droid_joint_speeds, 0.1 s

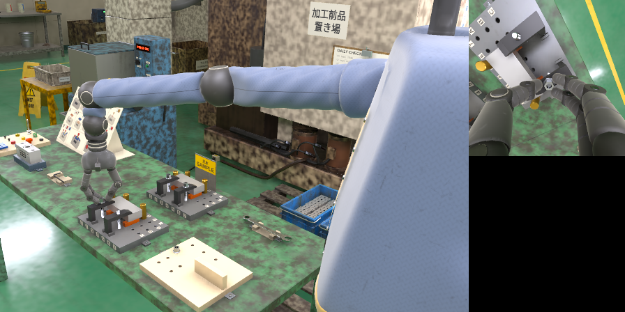R joints 81 18 -90 33 -82 -3 70, 1025 -293 88, -1 0 -100, 82 58 -1, 17, tips 0 -20 176, 15 19 178, -15 19 178. Torso joints 841. Base. Camera 48 773 825, 38 -84 -38, -90 -43 4

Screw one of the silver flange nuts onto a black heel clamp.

[0.11, -0.04, -0.42, 0.04, 0.13, 0.30, -1.76, 0.89, 0.000, 0.000, 0.000, 0.000, 0.000, 0.000, 0.000, 0.000, 0.000, -0.002, 0.000, 0.000, 0.00]
